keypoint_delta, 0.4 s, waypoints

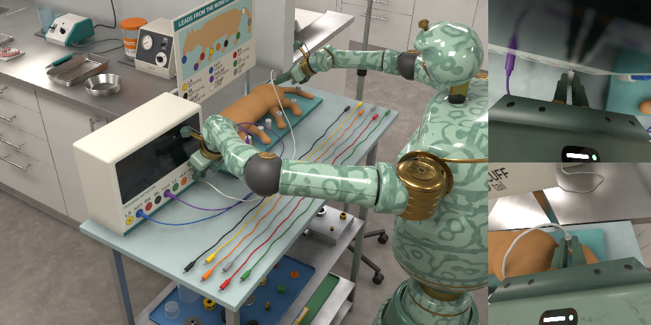R 107 925 1803, -76 56 32, 40 1 92, 10. L -148 948 1265, -35 89 28, 61 -1 79, 10. Base. Camera 1003, -1 58 81, 100 2 0

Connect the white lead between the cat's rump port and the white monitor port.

R499519501506503508498502489 L490501509493501492505500508 B500500500
